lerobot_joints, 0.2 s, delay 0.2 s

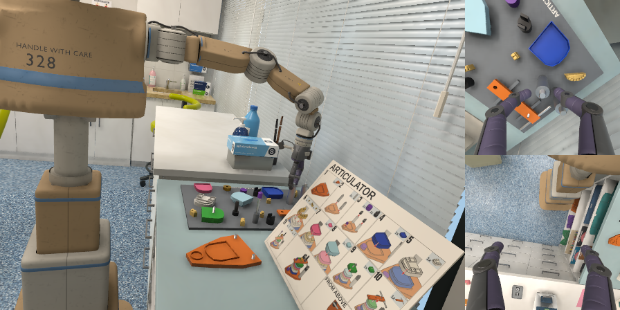R joints 143 28 -99 117 -84 49 88, 285 -196 424, 0 0 -100, 0 100 0, 126, tips 0 -74 146, 0 74 147. L joints 90 88 -126 52 -61 21 13, 161 735 87, -1 0 -100, -68 73 1, 36, tips 0 27 146, 0 -26 146. Torso joints 675. Base. Camera 1106 102 509, -88 36 -30, 33 93 15
{"right_j1.pos": 142.5, "right_j2.pos": 28.2, "right_j3.pos": -98.7, "right_j4.pos": 117.2, "right_j5.pos": -83.7, "right_j6.pos": 48.5, "right_j7.pos": 88.2, "right_grip.pos": 100, "right_thumb_x.pos": 0.0, "right_thumb_y.pos": -74.4, "right_thumb_z.pos": 146.1, "right_index_x.pos": 0.0, "right_index_y.pos": 73.6, "right_index_z.pos": 146.7, "left_j1.pos": 90.3, "left_j2.pos": 87.6, "left_j3.pos": -126.2, "left_j4.pos": 51.7, "left_j5.pos": -60.6, "left_j6.pos": 21.1, "left_j7.pos": 12.6, "left_grip.pos": 29, "left_thumb_x.pos": 0.0, "left_thumb_y.pos": 26.8, "left_thumb_z.pos": 146.3, "left_index_x.pos": 0.0, "left_index_y.pos": -26.3, "left_index_z.pos": 146.4, "t1.pos": 674.5, "forward.pos": 0.0, "left.pos": 0.0, "turn_left.pos": 0.0}

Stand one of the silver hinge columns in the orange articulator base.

{"right_j1.pos": 142.5, "right_j2.pos": 28.3, "right_j3.pos": -98.6, "right_j4.pos": 117.2, "right_j5.pos": -83.7, "right_j6.pos": 48.5, "right_j7.pos": 88.2, "right_grip.pos": 100, "right_thumb_x.pos": 0.0, "right_thumb_y.pos": -74.4, "right_thumb_z.pos": 146.1, "right_index_x.pos": 0.0, "right_index_y.pos": 73.6, "right_index_z.pos": 146.8, "left_j1.pos": 83.5, "left_j2.pos": 85.5, "left_j3.pos": -128.7, "left_j4.pos": 52.0, "left_j5.pos": -51.3, "left_j6.pos": 25.2, "left_j7.pos": 18.6, "left_grip.pos": 29, "left_thumb_x.pos": 0.0, "left_thumb_y.pos": 26.6, "left_thumb_z.pos": 146.3, "left_index_x.pos": 0.0, "left_index_y.pos": -26.6, "left_index_z.pos": 146.4, "t1.pos": 674.5, "forward.pos": 0.0, "left.pos": 0.0, "turn_left.pos": 0.0}
